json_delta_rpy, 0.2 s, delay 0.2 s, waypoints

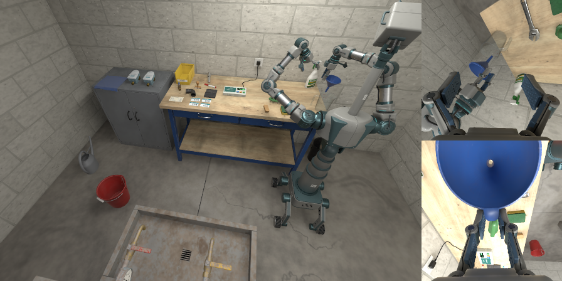R 488 53 1199, 9 8 -99, -99 7 -9, 21. L 366 214 1308, 13 -57 -81, 54 73 -42, 96. Base. Camera -1052 698 1954, 69 12 -72, 16 -99 -1

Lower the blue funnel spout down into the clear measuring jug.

{"right": {"position": {"x": -0.1, "y": -15.3, "z": -2.3}, "rotation": {"roll": -4.0, "pitch": 5.0, "yaw": -4.8}, "grip": 0.00}, "left": {"position": {"x": -11.7, "y": -14.2, "z": 2.1}, "rotation": {"roll": 2.5, "pitch": 0.1, "yaw": -0.5}, "grip": 0.99}}
